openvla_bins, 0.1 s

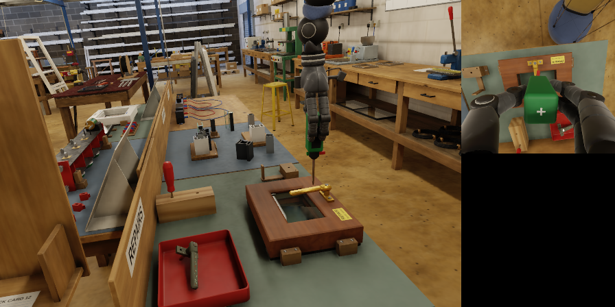R 233 -64 897, 10 94 34, -3 34 -94, 35, tips 0 -28 176, 15 30 178, -15 31 178. Base. Camera 494, -9 -93 -35

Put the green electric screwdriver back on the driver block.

107 128 135 130 146 133 34 128 128 128 128 128 128 128 128 128 128 128 128
